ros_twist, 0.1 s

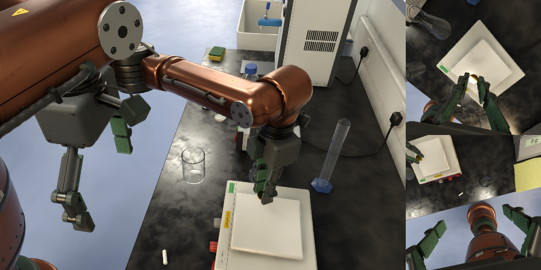R 510 12 379, 0 0 -100, 0 -100 0, 138. L 761 202 185, -1 0 -100, 51 -86 0, 24. Camera 710 -266 745, -14 74 -65, 99 17 -1

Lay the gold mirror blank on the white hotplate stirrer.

right_twist: {linear: {x: 0.000, y: -0.003, z: 0.000}, angular: {x: 0.00, y: 0.00, z: 0.00}}
right_gripper: {position: 0.138}
left_twist: {linear: {x: 0.023, y: -0.035, z: -0.145}, angular: {x: 0.00, y: 0.00, z: 0.00}}
left_gripper: {position: 0.019}
